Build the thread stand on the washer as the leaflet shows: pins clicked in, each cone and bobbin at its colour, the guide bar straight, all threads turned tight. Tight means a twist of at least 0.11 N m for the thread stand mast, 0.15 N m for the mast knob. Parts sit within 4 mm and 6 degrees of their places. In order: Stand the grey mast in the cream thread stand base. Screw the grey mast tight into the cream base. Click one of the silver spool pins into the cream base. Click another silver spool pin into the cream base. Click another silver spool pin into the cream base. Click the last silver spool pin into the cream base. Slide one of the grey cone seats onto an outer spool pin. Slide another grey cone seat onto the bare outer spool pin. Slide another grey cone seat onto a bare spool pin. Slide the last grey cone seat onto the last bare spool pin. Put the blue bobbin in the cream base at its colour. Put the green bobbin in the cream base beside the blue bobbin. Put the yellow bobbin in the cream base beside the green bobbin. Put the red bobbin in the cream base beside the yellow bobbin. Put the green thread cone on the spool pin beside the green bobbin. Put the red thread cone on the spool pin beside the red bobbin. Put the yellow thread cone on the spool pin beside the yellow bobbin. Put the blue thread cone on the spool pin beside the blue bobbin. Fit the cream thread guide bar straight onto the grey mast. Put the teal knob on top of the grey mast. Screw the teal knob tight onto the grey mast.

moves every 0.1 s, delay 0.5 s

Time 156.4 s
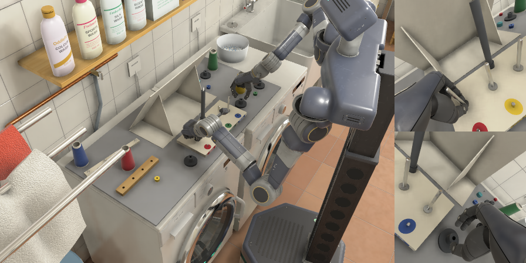C544 R556790612500600500410500543032t515524625i524570626m506571626r490540566l479539560e632701648 L505793547510598520571507429000t515462624i516444625m506455563r490458556l478458551e566774464

R500513500 L501512500
R500512500
R500509499e499508500 L501507499
R500505499e498503500 L501502499
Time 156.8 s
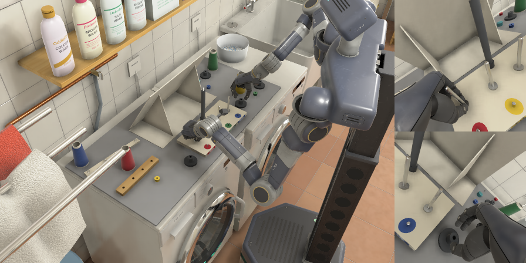C544 R557791613500600500410500543032t515524625i524570626m506571626r490540566l479539560e632702648 L505794547510598520571507430000t516462624i516444625m506455563r490458556l478458551e566774464

Re498499500 L501498499
L501497499
hold
hold
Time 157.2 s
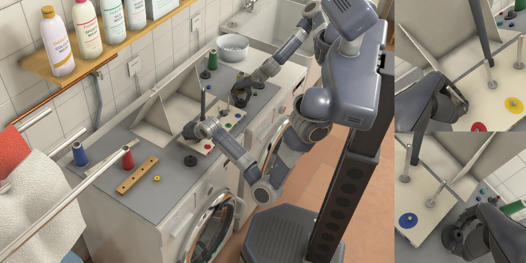C544 R557796613500600500410500543032t515524625i524570626m506571626r490540566l479539560e633707648 L505795547510597520571508430000t516462624i516444625m506455563r490458556l478458551e566775463

hold
L500498499500502500500t500492497i501508497r500499500
L500498499501503500500t500497499i500503499r500499500
Lt500501500i500499500r500501500
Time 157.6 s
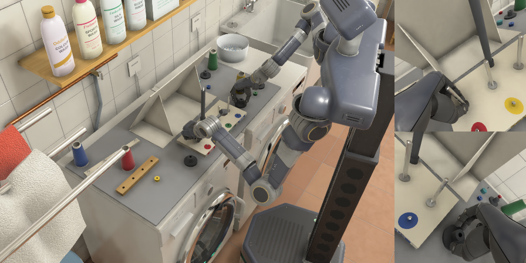C544 R557797613500600500410500543032t515524625i524570626m506571626r490540566l479539560e632707648 L505794547510598519571506429000t516462624i516444625m506455563r490458556l478458551e566774463

L501499499t500502500i500498500r500501500
Lt500503500i500497500
L501497499t501504500i500496500
L501487499m500500501
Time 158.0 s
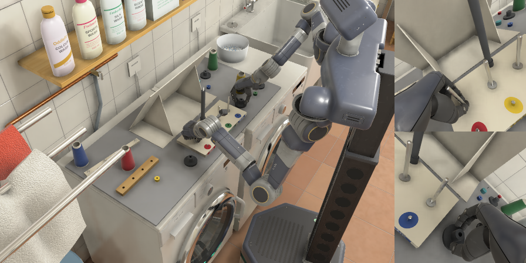C544 R557797613500600500410500543032t515524625i524570626m506571626r490540566l479539560e632707648 L505794547511598519569506428000t515463624i516444625m506455563r490457556l478458551e566774463

L501477499t500502500i499497500m500499503r500502503l501502503
L501472499t499501500m500501507r500501506l501502506
L500471499t499501500m500501504r500501505
L500471499m500501506l500500502
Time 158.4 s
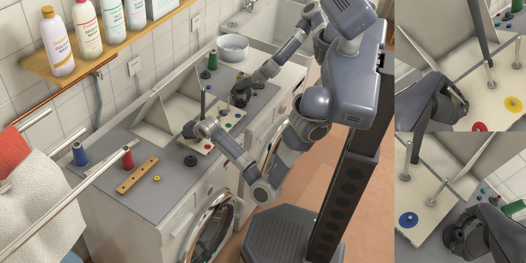C544 R557797613500600500410500543032t515524625i524570626m506571626r490540566l479539560e632707648 L505794547511597520569507428003t515466624i516441625m506455563r490458556l478458551e566774463

L501474499m500501505r500500502l500500502
L501484499
L501495500r500500502
Lm500500501r500500502l500500502
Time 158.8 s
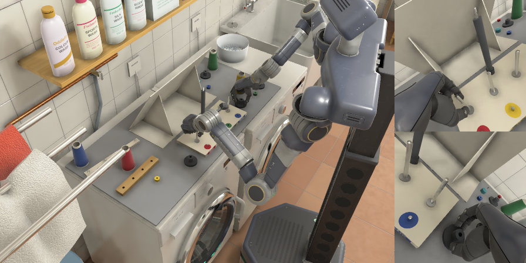C544 R557797613500600500410500543032t515524625i524570626m506571626r490540566l479539560e632707648 L505784547511597520569507428007t515468624i515437625m506456568r490460561l479461555e561772463

L501499499
Lr500500502
Lt500505501i500493501m499500504
Lt499518503i499479503m498495523
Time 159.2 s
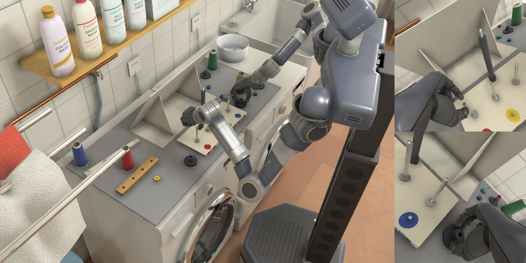C544 R557797613500600500410500543032t515524625i524570626m506571626r490540566l479539560e632707648 L505775547511597520569507428007t515469624i515437625m507457573r491460563l479461558e555769463

Lt500532501i505467501m498472544
Lt500535498i505468498m501448543
Lt501526496i504479496m502449525
Li505490497m501464506
Lm500483500
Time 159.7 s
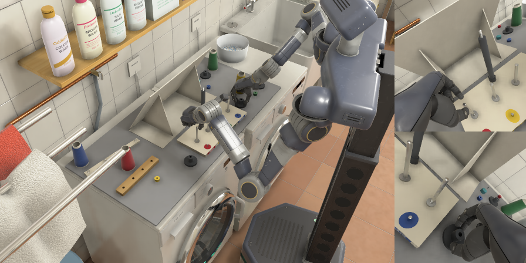C544 R557797613500600500410500543032t515524625i524570626m506571626r490540566l479539560e632707648 L505775547511597520569507428012t515472625i515433626m506457577r491460566l479461560e555768463

Li502499500
Rt500505500i500495500m500495500 L500501497t500496501i500507501m500505500
R501500500t500513500i500487500m500487500 L497507487498500501500t500488502i500516502m500512500e503503493
R501501500t500504499i500498499m500497499 L494514475495500503500t500486501i500514501m500511500
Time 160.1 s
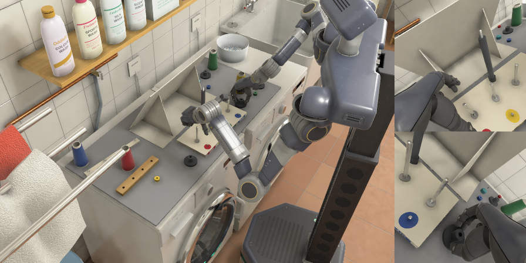C544 R557797613500600500410500543032t515524625i524570626m506571626r490540566l479539560e632707648 L505775547511597520569507428094t515510624i521396625m506405626r491460566l479461560e555768463

Rt501508498i499497499m500497498r500500498l500500498 L492520464491499505500t500488500i500511500m500511500
R501500499t501512496i499497498m500496497r500500497l501500497 L491524459488499507500t500490500i500510500m500512500
Rt501514496i499494498m500493497r500500497 L492522464489499506500t499488500i500510500m500512500
Ri499493498m500492497r500500497l501501497 L494517471492499504500t500488500i500510500m500512500
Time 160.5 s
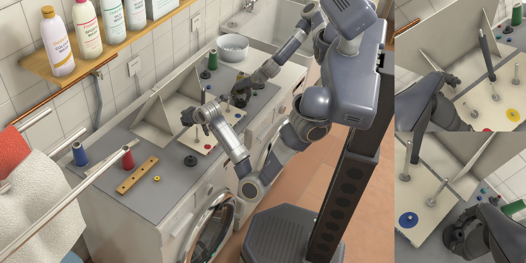C544 R557797613500600500410500543026t515526625i524567626m506568626r490540566l479539560e632707648 L505776546511598519569507428096t515510624i523400625m506398626r491460566l479461560e555769463

Ri499493498r500500497 L496511480t500490500i500511500m500512500
Rr500500497l500500498 L498506488498500501500t500491500i500506500m500511500
Rr500500497l500500498 L499502494t500492500i500506500m500506500
R501497499t501513496l500500498 Lt500497500m500503500
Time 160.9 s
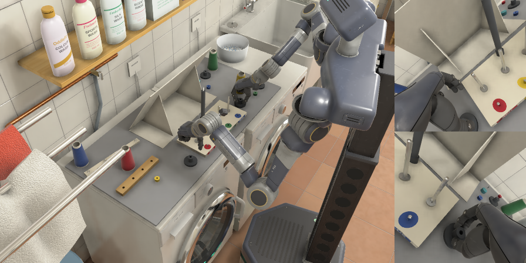C544 R557798613500600500410500543016t515533624i524563625m506564625r490540564l479539558e633708648 L500785530502600505569502428063t515493625i524416626m506414626r491460566l479461560e562772459

R501489499r500501497l500501498 Li500503499m500502499
R500478498 Lt500499500i500500499m500501500
R497465495e493469498
R493455490r500501499l500501499e488460496
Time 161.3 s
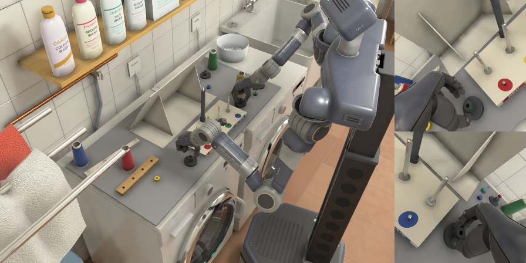C544 R557798613500600500410500543015t515533624i524562625m506563625r490540560l479540555e633708648 L499790522499600500570500428037t515480625i524427626m506428626r491460566l479461560e568774458

R487453484500501500500e482465494
R482457479e481484496
R480468477m500493498r499501499l500500499e479500499
R481479479e476512499
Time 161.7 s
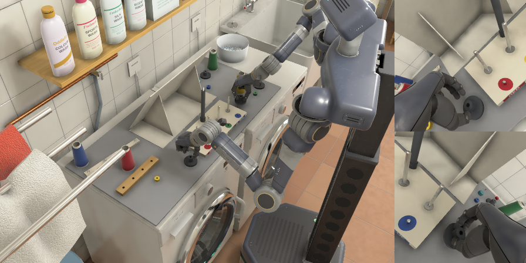C544 R557791613500600500410500543015t515533624i524562625m506563625r490541557l478541552e633704648 L498790522499600499570500428032t515478625i524430625m506431625r491460566l479461560e568774458

R482489481e474513499 L501500500
R485497484
R488501488501499500500
R492502491
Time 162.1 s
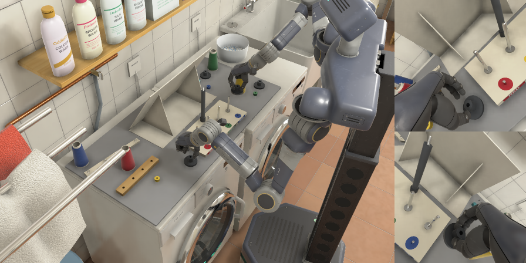C544 R550772605500600500410500544015t515533624i524562625m506563625r490542556l478542551e627690646 L498790522500600500570500428032t515477625i524430625m506430626r491460566l479461560e567774458

R496501495
R498501497
hold
hold
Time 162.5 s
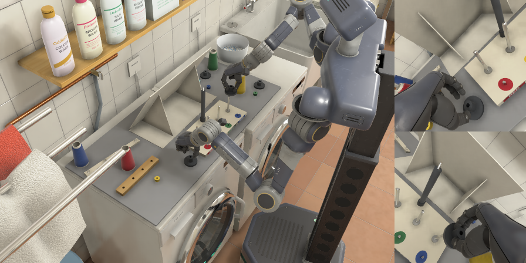C544 R542768598500600500410500544015t515533624i524562625m507563625r489542556l478541551e616694645 L498790522500600499570500428032t515477625i524430625m506430626r491460566l479461560e568774458

hold
hold
hold
R502499500
